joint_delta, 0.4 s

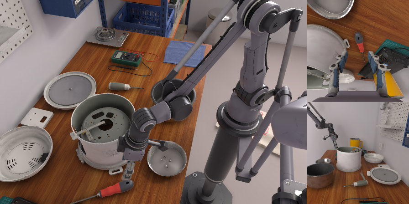R joints -44 19 136 -5 75 25, 341 308 149, 24 12 -96, -34 94 3, 60. Camera 162 634 868, 18 -64 -75, -96 -27 0

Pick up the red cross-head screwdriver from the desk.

R500607655515480362500
